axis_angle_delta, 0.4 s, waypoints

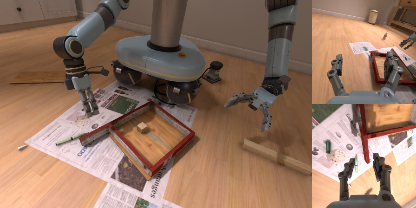R 509 -78 121, 14 28 -95, 41 85 31, 51. L 355 437 226, 90 -40 -19, -37 -91 17, 104. Camera 792 289 526, -72 -26 -64, -42 90 11

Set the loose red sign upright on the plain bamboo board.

right position: 0.0 3.3 -8.4; rotation: -0.35 0.07 0.94 5.5
left position: 0.0 0.0 0.0
